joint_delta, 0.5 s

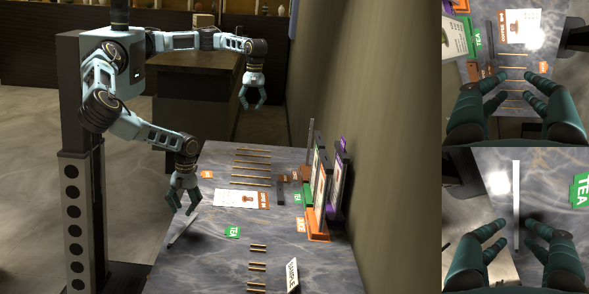R joints 41 70 -79 114 -121 66 -119, 353 -298 86, 0 0 -100, 98 -21 0, 29, tips 19 -23 131, 19 23 131, -19 23 131, -19 -23 131. L joints 95 30 -92 82 -87 91 -125, 533 121 339, 1 0 -100, -100 -4 -1, 25, tips 19 21 131, 19 -21 131, -19 -21 131, -19 21 131. Torso joints 793. Base. Camera 596 -1616 782, -9 94 -34, 99 12 5

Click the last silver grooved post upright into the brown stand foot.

R450447474370471405459501t500500500i500500500m500500500r500500500 L500500500500500500500501i500500500m500500500r500500500
